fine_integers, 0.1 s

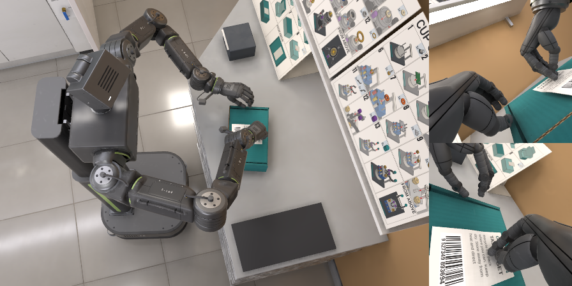R 526 22 83, 7 7 -100, 71 70 10, 0, tips 12 43 99, 21 38 104, 3 37 103, -10 42 102, -23 44 92. L 503 138 92, 60 -32 -73, -72 17 -67, 16, tips 13 -27 103, 18 -56 105, 4 -55 105, -11 -56 102, -23 -57 92. Base. Camera 377 -550 1534, 0 35 -94, 100 -3 -1
52586,2172,8336,11913,28660,1377,0,1219,4310,9941,2118,3800,10408,324,3687,10309,-1048,4224,10208,-2306,4382,9176,50257,13805,9172,-15798,21385,-9499,1580,1335,-2701,10334,1755,-5551,10536,386,-5530,10513,-1067,-5575,10175,-2304,-5747,9202,0,0,0

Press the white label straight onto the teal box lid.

52488,2174,7682,11902,28706,1277,36,619,3610,10041,2414,4149,10570,312,4032,10470,-1047,4308,10212,-2304,4406,9175,50299,13864,8732,-15831,21378,-9465,2012,1249,-2307,10460,1731,-5529,10533,388,-5531,10510,-1069,-5575,10172,-2334,-5792,9152,-4,-1,-3
